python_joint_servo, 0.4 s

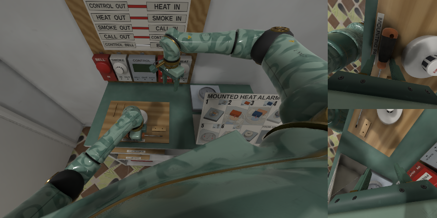R joints 81 42 -91 94 -129 100 -89, 473 -221 1070, -1 -1 -100, 93 37 -1, 64. L joints 31 3 -61 77 62 -110 -23, 365 0 868, 0 0 -100, 90 -43 0, 42. Torso joints 488. Base. Camera 90 -27 1512, 50 -21 -84, -38 -92 0
right.servo_j([1.415, 0.733, -1.589, 1.640, -2.254, 1.739, -1.562])
right.gripper.move(0.064)
left.servo_j([0.539, 0.055, -1.058, 1.348, 1.079, -1.912, -0.407])
left.gripper.move(0.042)
torso.move(0.488)
base.move(0.000, 0.000, 0.000)

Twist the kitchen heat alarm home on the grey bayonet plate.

right.servo_j([1.403, 0.703, -1.591, 1.631, -2.263, 1.732, -1.537])
left.servo_j([0.548, 0.105, -1.002, 1.526, 1.226, -2.135, -0.276])
